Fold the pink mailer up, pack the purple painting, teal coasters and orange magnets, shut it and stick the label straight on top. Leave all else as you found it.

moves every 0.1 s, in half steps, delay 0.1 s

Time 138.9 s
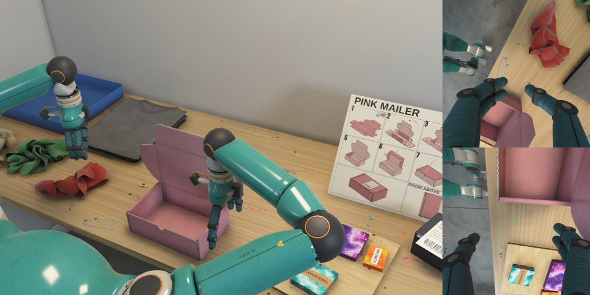C535 R497708467499600500543500590123t500429646i512570647m488569647e542663408 L401686518500600500500500600029t500523645i512477647m488477647e333658514

R621500519500510500500e509510465
R630502524e505508481
R634502525501502498500
R632502524
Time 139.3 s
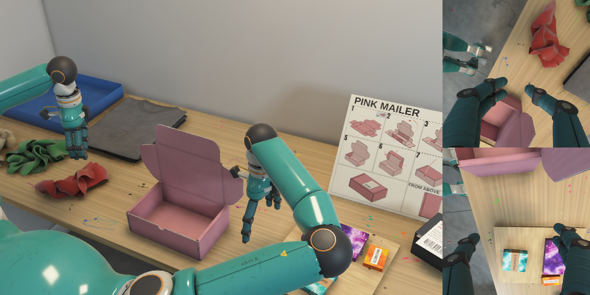C535 R525708472499600500553501585123t500429646i512570647m488569647e544664400 L401686518500600500500500600029t500523645i512477647m488477647e333658514

R632502526
R632502526500500500500
R627502527500502500500
R620504525
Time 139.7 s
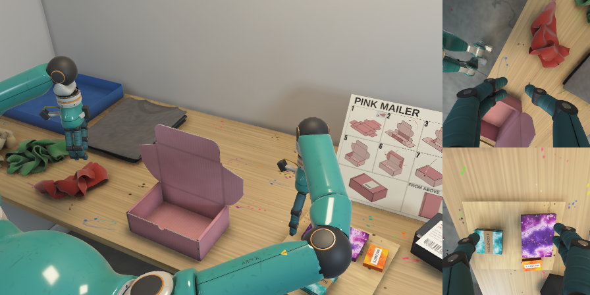C535 R551708477499600500554501584123t500429646i512570647m488569647e544666404 L401686518500600500500500600029t500523645i512477647m488477647e333658514

R578504516
R531502508
hold
hold
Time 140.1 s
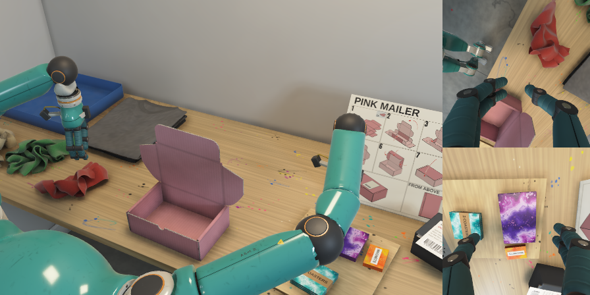C535 R568709480499600500554501584123t500429646i512570647m488570647e542668412 L401686518500600500500500600029t500523645i512477647m488477647e333658514

hold
hold
R500498500
R501498498
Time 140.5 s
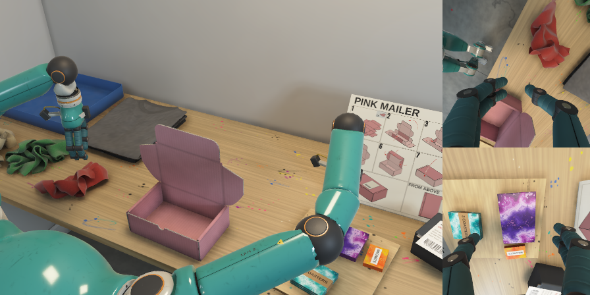C535 R568708480500600500554500584123t500429646i512570647m488570647e542668412 L401686518500600500500500600029t500523645i512477647m488477647e333658514

hold
hold
R504532501e503506497
R505564503e506518493
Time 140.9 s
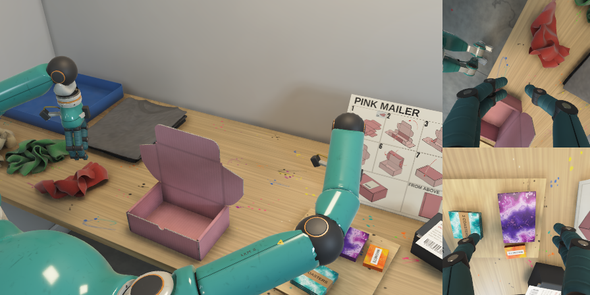C535 R568709480500600500554500584123t500429646i512570647m488570647e542668412 L401686518500600500500500600029t500523645i512477647m488477647e333658514

R507574504e507522498
R505568503
R504552501
R502542501
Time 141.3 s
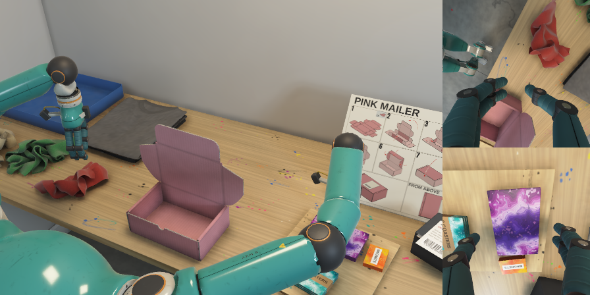C535 R569725481500600500554500584123t500429646i512570647m488570647e544673410 L401686518500600500500500600029t500523645i512477647m488477647e333658514

R502534501
R500532500
R500530500
R500526500
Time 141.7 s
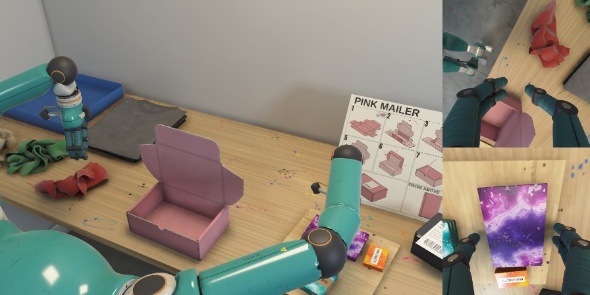C535 R570732481500600500554500584123t500429646i512570647m488570647e544676410 L401686518500600500500500600029t500523645i512477647m488477647e333658514

R500518500
hold
hold
R500506500
Rt500505500i500496500m500495500
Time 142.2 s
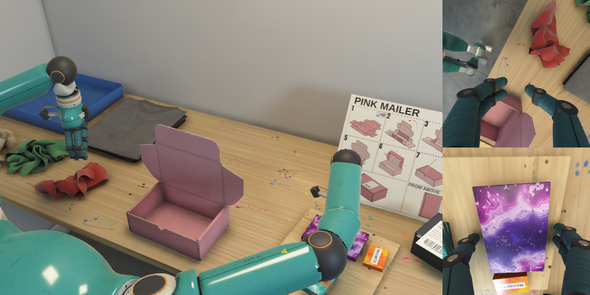C535 R570734481500600501554499584124t500429646i512570647m488570646e544676410 L401686518500600500500500600029t500523645i512477647m488477647e333658514

R500502500t500512500i500488500m500487500
R500500500t500512500i500488500
R500500500t500511500i500499500m500499500
Rt500507500
R501502498t500501502i500493502m500492502
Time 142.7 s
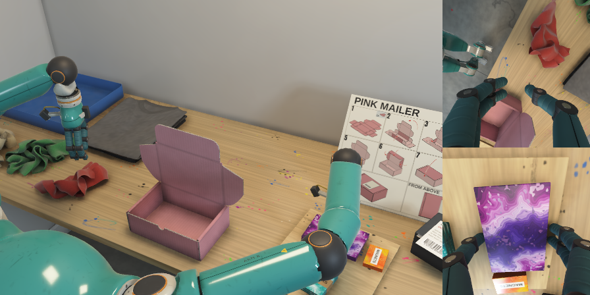C535 R570733481500600501554500584105t500441645i512563646m488562646e544676410 L401686518500600500500500600029t500523645i512477647m488477647e333658514

Rt500508503i500484502m500483502
Rt500515503i500478502m500477502
Rt500516501i500482501
Rt500518500i500485500m500483500
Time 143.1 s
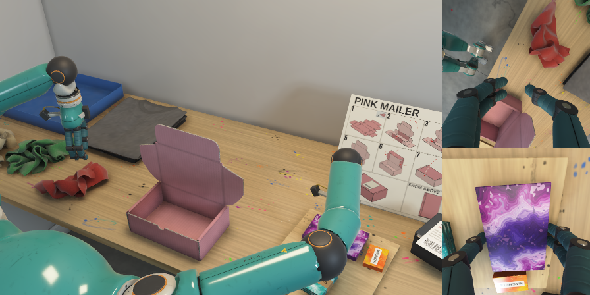C535 R570733481500600501554499584095t500443648i512556647m488556647e544676410 L401686518500600500500500600029t500523645i512477647m488477647e333658514

hold
Rt500519499i500485500m500482500
R501502498 L500500500
R501488498
R501472498
R499448502
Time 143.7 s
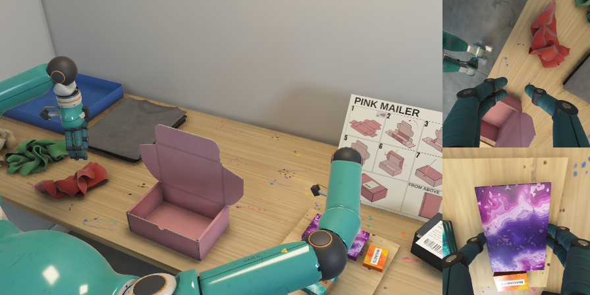C535 R570731481500600500554500584094t500444646i512555647m488555647e544676410 L401686518500600500500500600029t500523645i512477647m488477647e333658514

R496432501
R484432498
R467440493
R437458488e501474471
